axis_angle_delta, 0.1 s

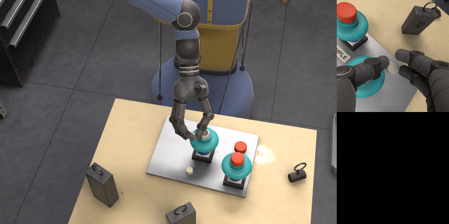R 796 87 176, 65 17 -74, 50 -83 25, 11, tips 0 -17 176, 15 13 177, -15 21 178. Base. Camera 1621 225 1404, -58 -15 -80, -19 98 -5

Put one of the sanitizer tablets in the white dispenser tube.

position: -0.9 2.1 0.8; rotation: -0.48 0.84 -0.26 0.1; gripper: 0.0; thumb: 0.0 0.3 -0.1; index: 0.0 0.1 0.0; middle: 0.0 -0.6 -0.1
base: 0.0 0.0 0.0
